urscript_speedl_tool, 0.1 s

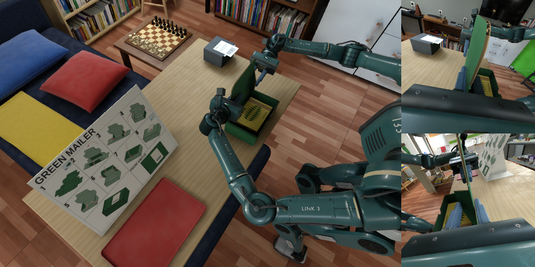R 213 745 721, -54 25 -81, -83 0 55, 30. L 144 729 628, 53 25 81, 84 -1 -54, 10. Base. Camera 1704, 0 85 53, 100 0 0

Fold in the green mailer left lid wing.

speedl(in_tool([-0.050, -0.027, -0.118, -0.07, 0.00, 0.02]), a=5) # right
rq_move(124) # right
speedl(in_tool([0.000, 0.000, 0.000, 0.00, 0.00, 0.00]), a=5) # left
rq_move(255) # left
set_base([0.000, 0.000, 0.00])
